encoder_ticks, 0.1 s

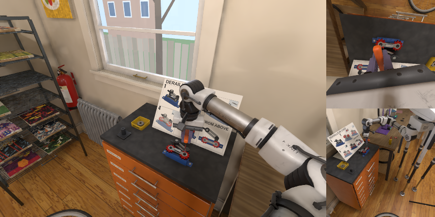R joints 74 97 -79 105 -81 98 -126, 691 -169 148, 1 0 -100, 36 93 0, 15. Torso joints 688. Base. Head -8 33. Camera 258 -12 594, 83 -12 -55, -14 -99 0
2887,3152,1145,3247,1130,3164,614,15,688,0,0,2048,1958,2424

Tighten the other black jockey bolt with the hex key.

2887,3136,1153,3248,1119,3175,353,0,688,0,0,2048,1958,2425
